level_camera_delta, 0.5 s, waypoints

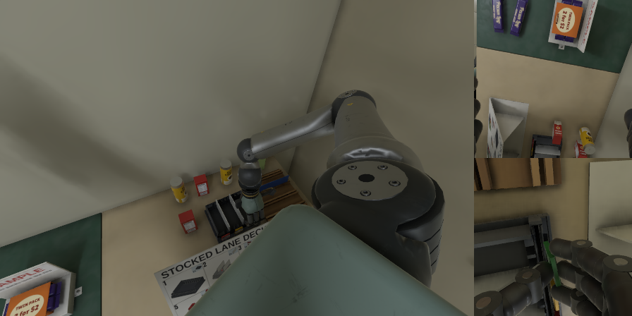R 57 723 346, 7 98 -16, 41 -18 -89, 0, tips 0 -8 144, 23 6 146, 0 10 147, -23 4 145. L -517 282 86, 1 100 0, -51 0 86, 126, tips 0 76 145, 23 -74 147, 0 -74 147, -23 -74 147. Base. Head -46 47. Camera 799, 0 74 68, 100 0 0

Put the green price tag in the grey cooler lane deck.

R502522502495511500500t500509496i500498499m500489495r500500500 L501500500 B500500500
